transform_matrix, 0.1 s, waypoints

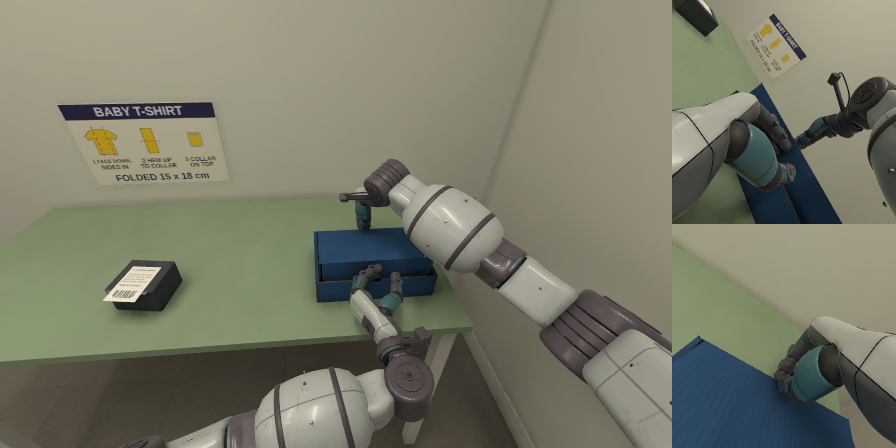R 945 -154 876, 10 1 -100, 100 -1 9, 0, tips 20 57 149, 30 66 155, 6 64 154. L 718 -168 885, 86 -51 0, -51 -86 -1, 24, tips 21 -36 153, 29 -79 154, 6 -81 154. Base. Head -5 35. Camera 229 -7 1383, 82 -7 -57, -9 -100 0
right matrix: 0.011 0.995 0.095 0.945 1.000 -0.012 0.006 -0.154 0.007 0.095 -0.995 0.876; gripper: 0.000; thumb: 0.020 0.057 0.149; index: 0.030 0.066 0.155; middle: 0.006 0.064 0.154
left matrix: -0.002 -0.510 0.860 0.718 -0.010 -0.860 -0.510 -0.168 1.000 -0.010 -0.003 0.885; gripper: 0.024; thumb: 0.021 -0.036 0.153; index: 0.029 -0.079 0.154; middle: 0.006 -0.081 0.154
base: 0.000 0.000 0.000
head: -0.088 0.609

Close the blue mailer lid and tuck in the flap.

right matrix: 0.011 0.996 0.088 0.945 1.000 -0.011 0.006 -0.155 0.007 0.088 -0.996 0.866; thumb: 0.023 0.062 0.148; index: 0.029 0.055 0.151; middle: 0.006 0.060 0.153
left matrix: 0.002 -0.513 0.859 0.712 -0.010 -0.859 -0.513 -0.167 1.000 -0.008 -0.007 0.883; gripper: 0.028; index: 0.029 -0.084 0.156; middle: 0.006 -0.084 0.155
head: -0.095 0.611
